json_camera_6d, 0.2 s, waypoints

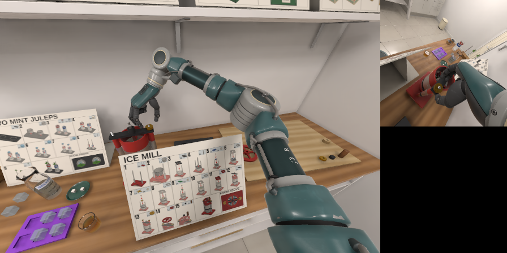R -163 -20 491, -1 79 61, -82 34 -46, 46, tips 15 16 124, 24 77 125, 6 77 125, -10 41 66, -21 39 60. Base. Head -14 37. Camera 570, 0 -79 -61
{"arm": {"position": [-0.163, -0.020, 0.491], "rotation": [0.573, 0.500, -0.649, -0.819, 0.344, -0.458], "gripper": 0.046, "thumb": [0.015, 0.016, 0.124], "index": [0.024, 0.077, 0.125], "middle": [0.006, 0.077, 0.125], "ring": [-0.010, 0.041, 0.066], "little": [-0.021, 0.039, 0.060]}, "base": [0.000, 0.000, 0.000], "head": [-0.250, 0.650]}

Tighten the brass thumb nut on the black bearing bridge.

{"arm": {"position": [-0.164, -0.012, 0.499], "rotation": [0.573, 0.502, -0.647, -0.819, 0.343, -0.460], "gripper": 0.047, "thumb": [0.015, 0.016, 0.124], "index": [0.023, 0.078, 0.125], "middle": [0.006, 0.078, 0.125], "ring": [-0.010, 0.041, 0.065], "little": [-0.021, 0.039, 0.060]}, "base": [0.000, 0.000, 0.001], "head": [-0.249, 0.650]}
